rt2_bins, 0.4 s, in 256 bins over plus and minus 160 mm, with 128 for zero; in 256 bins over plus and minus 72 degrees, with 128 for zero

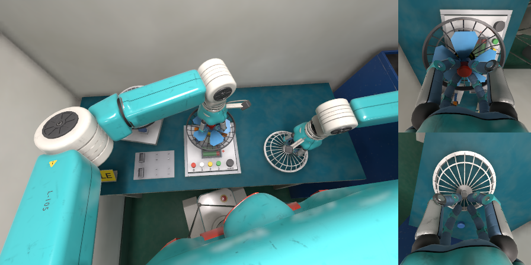R 268 -272 83, 0 0 -100, 88 -47 0, 19, tips 0 -16 123, 16 0 123, 0 16 123, -16 0 123. L 395 -7 162, -1 0 -100, -85 -53 0, 24, tips 0 19 123, 19 0 123, 0 -19 123, -19 0 123. Base. Camera 168 91 694, 37 -9 -93, -29 -96 -2

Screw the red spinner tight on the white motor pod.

0 128 128 128 128 128 128 216 128 128 128 128 128 128 128 128 128 128 128 128 128 128 127 128 128 132 247 128 109 117 105 128 111 128 152 111 152 128 111 128 128 128
